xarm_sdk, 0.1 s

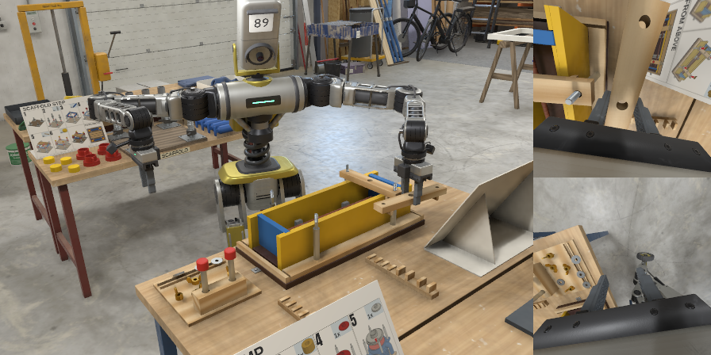R 268 -401 1029, 1 1 -100, -96 -29 -1, 50. L 471 354 957, 1 0 -100, 97 23 1, 39. Base. Camera 1664 -359 1604, -90 21 -39, 24 97 -5
right.set_servo_cartesian([268.4, -401.2, 1029.1, -179.6, 0.3, -72.9])
right.set_gripper_position(385)
left.set_servo_cartesian([470.6, 353.8, 956.8, 179.6, -0.1, 103.3])
left.set_gripper_position(304)
base.move(0.0, 0.0, 0.0)

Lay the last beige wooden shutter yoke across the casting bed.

right.set_servo_cartesian([268.5, -401.3, 1029.2, -179.6, 0.3, -72.9])
left.set_servo_cartesian([463.7, 300.8, 986.2, 180.1, -0.3, 91.2])
left.set_gripper_position(227)
base.move(0.1, 0.0, 0.0)
